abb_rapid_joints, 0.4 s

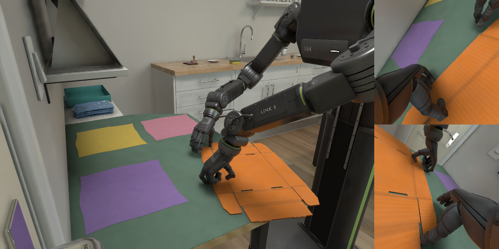R joints 18 32 -45 93 40 -38 -6, 496 -94 18, 12 11 -99, 72 67 17, 81, tips 13 -6 103, 18 89 104, 3 90 106, -10 90 102, -24 88 86. L joints 68 28 -110 80 50 -44 63, 522 113 5, -25 6 -97, -94 21 25, 28, tips 13 -12 90, 13 -67 91, 5 -37 62, -8 -33 56, -18 -33 50. Torso joints 799. Base. Camera 768 672 435, -24 -90 -37, -97 26 -1
T_ROB_R: MoveAbsJ [18.3,31.8,-44.9,92.7,39.5,-38.2,-6.1], vmax, fine, tool0;
T_ROB_R: g_MoveTo 80.6;
T_ROB_R: Set_thumb [13.0,-5.7,103.5];
T_ROB_R: Set_index [17.6,89.3,104.1];
T_ROB_R: Set_middle [3.3,89.7,105.6];
T_ROB_R: Set_ring [-10.5,89.8,102.1];
T_ROB_R: Set_little [-23.7,87.8,85.8];
T_ROB_L: MoveAbsJ [68.1,28.3,-110.2,80.0,49.8,-44.5,62.6], vmax, fine, tool0;
T_ROB_L: g_MoveTo 27.5;
T_ROB_L: Set_thumb [13.2,-11.6,90.3];
T_ROB_L: Set_index [13.0,-66.8,91.4];
T_ROB_L: Set_middle [5.2,-36.7,62.4];
T_ROB_L: Set_ring [-8.3,-33.5,55.7];
T_ROB_L: Set_little [-18.1,-32.7,50.3];
Set_torso [799.0];
Set_base [0.0,0.0,0.0];

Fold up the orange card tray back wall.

T_ROB_R: MoveAbsJ [17.8,31.7,-44.7,93.2,38.8,-38.2,-5.5], vmax, fine, tool0;
T_ROB_R: g_MoveTo 80.4;
T_ROB_R: Set_thumb [13.0,-5.9,103.3];
T_ROB_R: Set_index [17.3,89.4,104.1];
T_ROB_R: Set_middle [3.3,89.1,105.6];
T_ROB_R: Set_ring [-10.5,90.0,101.9];
T_ROB_R: Set_little [-23.3,87.4,86.0];
T_ROB_L: MoveAbsJ [68.1,28.5,-110.3,80.2,49.9,-44.5,62.6], vmax, fine, tool0;
T_ROB_L: g_MoveTo 27.3;
T_ROB_L: Set_thumb [13.2,-11.5,90.3];
T_ROB_L: Set_index [13.1,-66.3,90.9];
T_ROB_L: Set_middle [5.2,-36.7,62.5];
T_ROB_L: Set_ring [-8.3,-33.5,54.9];
T_ROB_L: Set_little [-18.0,-32.7,50.5];
Set_base [-0.1,0.1,0.0];
